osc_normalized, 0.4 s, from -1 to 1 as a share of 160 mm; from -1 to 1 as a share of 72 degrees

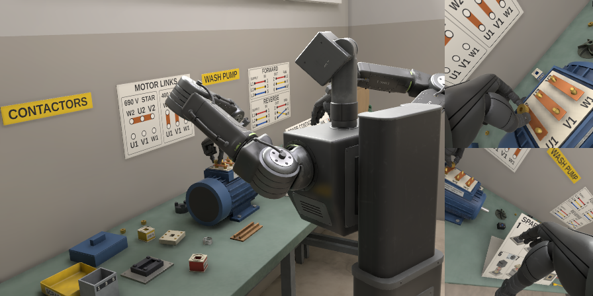R 381 -266 302, 0 0 -100, 100 0 0, 81, tips 13 -10 103, 18 89 104, 3 90 105, -11 90 102, -24 88 86. L 578 53 199, -1 0 -100, -98 -21 1, 5, tips 14 -28 104, 13 -53 105, 6 -38 53, -9 -36 47, -18 -35 43. Base. Camera -686 822 599, 82 -52 -23, -55 -84 -7

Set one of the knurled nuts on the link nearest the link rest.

[0.002, 0.005, 0.001, 0.000, 0.000, 0.000, -1.00, 0.000, 0.000, 0.000, 0.000, 0.000, 0.000, 0.000, 0.000, 0.000, 0.000, 0.000, 0.000, 0.000, 0.000, 0.000, 0.003, 0.011, -0.005, 0.000, -0.001, -0.623, 1.00, 0.000, 0.000, 0.000, 0.000, 0.000, 0.000, 0.000, 0.000, 0.000, 0.000, 0.000, 0.000, 0.000, 0.000, 0.000, 0.000, 0.000, 0.000]
